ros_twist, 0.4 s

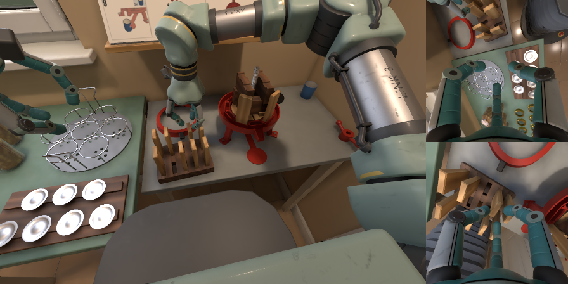R 480 -16 160, 0 3 -100, 5 -100 -3, 29, tips 0 -23 146, 19 11 146, -20 11 147. L 366 206 328, 21 -24 -95, -96 -25 -15, 48, tips 0 32 146, 28 -16 147, -28 -16 147. Base. Head -11 51. Camera 101 -12 523, 61 -12 -78, -19 -98 0

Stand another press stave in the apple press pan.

right_twist: {linear: {x: -0.001, y: -0.001, z: 0.000}, angular: {x: 0.00, y: 0.00, z: 0.00}}
right_gripper: {position: 0.030}
right_thumb: {thumb_x: 0.000, thumb_y: 0.000, thumb_z: 0.000}
right_index: {index_x: 0.000, index_y: 0.000, index_z: 0.000}
right_middle: {middle_x: 0.000, middle_y: 0.000, middle_z: 0.000}
left_twist: {linear: {x: -0.001, y: -0.001, z: 0.000}, angular: {x: 0.00, y: 0.00, z: 0.00}}
left_gripper: {position: 0.048}
left_thumb: {thumb_x: 0.000, thumb_y: 0.000, thumb_z: 0.000}
left_index: {index_x: 0.000, index_y: 0.000, index_z: 0.000}
left_middle: {middle_x: 0.000, middle_y: 0.000, middle_z: 0.000}
cmd_vel: {linear: {x: 0.000, y: 0.000}, angular: {z: 0.000}}
head: {pan: 0.00, tilt: 0.00}
